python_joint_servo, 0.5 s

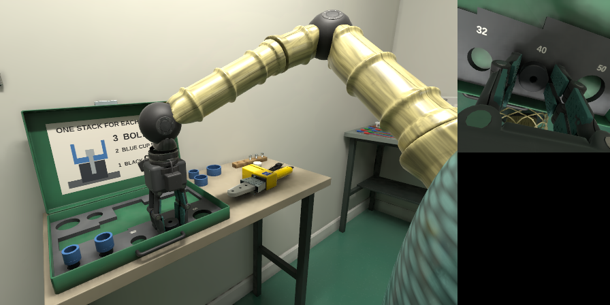R joints 134 33 50 118 -61 -64 81, 621 -89 834, 1 0 -100, -25 -97 0, 45. Torso joints 406. Base. Camera 202 214 1142, 59 -76 -28, -79 -61 -2
arm.servo_j([2.347, 0.572, 0.875, 2.067, -1.071, -1.124, 1.405])
arm.gripper.move(0.045)
torso.move(0.406)
base.move(0.000, 0.000, 0.000)

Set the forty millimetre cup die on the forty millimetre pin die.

arm.servo_j([2.376, 0.639, 0.870, 2.021, -1.051, -1.197, 1.311])
arm.gripper.move(0.052)
